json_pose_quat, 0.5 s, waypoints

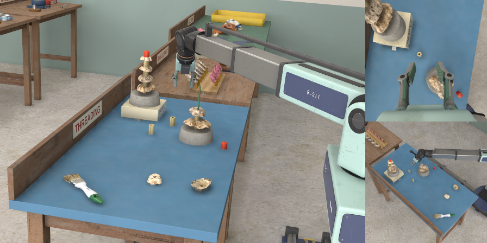R 654 -752 198, 10 -47 -88, -98 -20 0, 50. Base. Camera 300 1162 730, 17 -93 -33, -98 -20 7
{"arm": {"position": [0.654, -0.752, 0.198], "rotation": [0.154, 0.751, -0.612, 0.192], "gripper": 0.050}, "base": [0.000, 0.000, 0.000]}

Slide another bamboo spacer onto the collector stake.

{"arm": {"position": [0.697, -0.793, 0.064], "rotation": [0.155, 0.707, -0.670, 0.165], "gripper": 0.051}}
